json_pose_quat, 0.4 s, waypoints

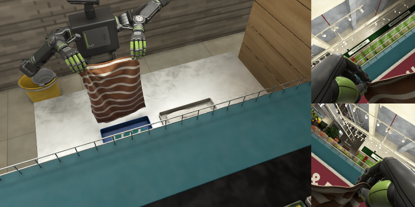R 578 -132 1289, 70 26 -67, 63 23 74, 0, tips 16 48 121, 25 54 125, 4 53 124, -13 50 122, -28 52 109. L 580 129 1288, 69 -25 -67, -64 22 -74, 0, tips 15 -52 120, 24 -56 126, 3 -50 123, -12 -48 122, -28 -50 110. Base. Camera 1592 -105 2164, -61 20 -77, 34 94 -2
{"right": {"position": [0.578, -0.132, 1.289], "rotation": [0.232, 0.525, 0.748, 0.334], "gripper": 0.000, "thumb": [0.016, 0.048, 0.121], "index": [0.025, 0.054, 0.125], "middle": [0.004, 0.053, 0.124], "ring": [-0.013, 0.050, 0.122], "little": [-0.028, 0.052, 0.109]}, "left": {"position": [0.580, 0.129, 1.288], "rotation": [0.229, -0.527, 0.748, -0.332], "gripper": 0.000, "thumb": [0.015, -0.052, 0.120], "index": [0.024, -0.056, 0.126], "middle": [0.003, -0.050, 0.123], "ring": [-0.012, -0.048, 0.122], "little": [-0.028, -0.050, 0.110]}, "base": [0.000, 0.000, 0.000]}

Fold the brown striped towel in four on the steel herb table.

{"right": {"position": [0.576, -0.132, 1.287], "rotation": [0.230, 0.526, 0.748, 0.333], "thumb": [0.019, 0.072, 0.107], "index": [0.020, 0.037, 0.117], "middle": [0.004, 0.046, 0.121]}, "left": {"position": [0.579, 0.129, 1.286], "rotation": [0.227, -0.528, 0.748, -0.331], "thumb": [0.019, -0.072, 0.108], "index": [0.019, -0.036, 0.117], "middle": [0.004, -0.045, 0.121], "ring": [-0.012, -0.049, 0.122]}}
